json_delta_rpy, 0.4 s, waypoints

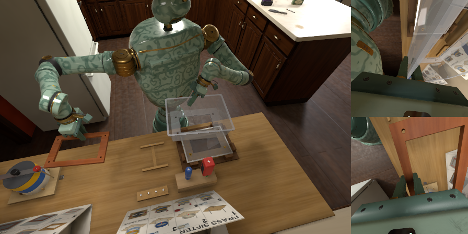R 248 -530 254, 0 0 -100, 92 -40 0, 20. L 284 -5 213, 1 -55 -83, 88 -39 27, 10. Base. Camera 783 -347 854, -55 28 -78, 48 88 -2

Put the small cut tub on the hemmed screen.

{"right": {"position": {"x": 0.4, "y": -0.1, "z": 0.0}, "rotation": {"roll": 0.0, "pitch": -0.1, "yaw": 0.0}, "grip": 0.00}, "left": {"position": {"x": 0.4, "y": -0.3, "z": 0.2}, "rotation": {"roll": 0.0, "pitch": -0.2, "yaw": 0.0}, "grip": 0.00}, "base": {"forward": -2.1, "left": 20.4, "turn_left": 7.5}}
